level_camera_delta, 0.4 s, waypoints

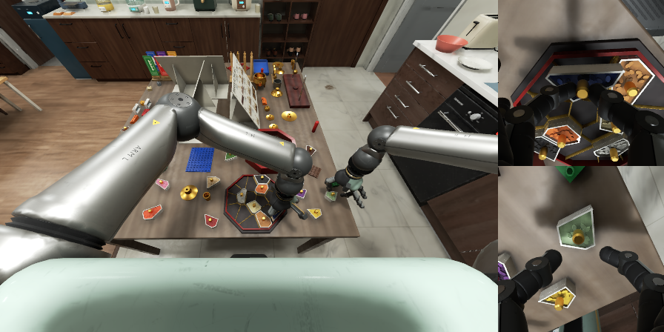R 375 652 309, 3 100 -2, 87 -3 -50, 37, tips 0 -28 145, 23 103 129, 0 26 147, -23 100 131. L 116 641 229, 2 100 2, -79 2 -61, 8, tips 0 15 144, 23 -81 144, 0 -11 146, -23 -81 144. Base. Head 0 56. Camera 727, 0 83 56, 100 0 0

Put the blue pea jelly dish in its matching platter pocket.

R500500500500500500499t500500500i500500500m500500500r500503497 L501517501499499500492t500490496i500500500m500516493r500500500 B500500500 E501499
